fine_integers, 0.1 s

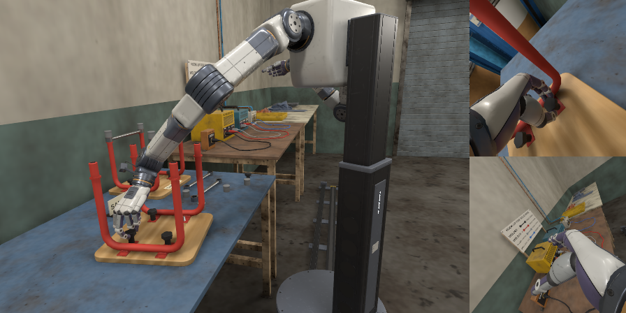R 570 -232 1260, 85 46 -25, 50 -86 11, 96, tips 15 -12 123, 21 106 124, 4 106 125, -13 107 122, -28 104 102. L 250 708 782, 0 0 -100, 42 -91 0, 25, tips 15 -25 124, 24 -65 126, 7 -65 125, -10 -40 61, -21 -40 55. Base. Camera -559 958 1201, 74 -62 -25, -65 -76 -4
56959,-23190,126047,-22054,-6903,-17653,9600,1494,-1205,12306,2112,10567,12423,395,10635,12532,-1255,10671,12162,-2811,10439,10221,25008,70835,78201,-30652,-6672,16,2523,1533,-2474,12410,2428,-6506,12552,652,-6487,12481,-994,-4022,6097,-2094,-4039,5507,0,0,0

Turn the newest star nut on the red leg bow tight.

56991,-23182,126042,-22069,-6892,-17649,9600,1492,-1200,12307,2112,10562,12425,393,10631,12533,-1256,10666,12164,-2811,10436,10223,25105,70812,78200,-31404,1286,13,995,1633,-4121,12012,2226,-5602,12352,551,-5834,12279,-999,-4067,5869,-2061,-4049,5380,-1,-3,-1
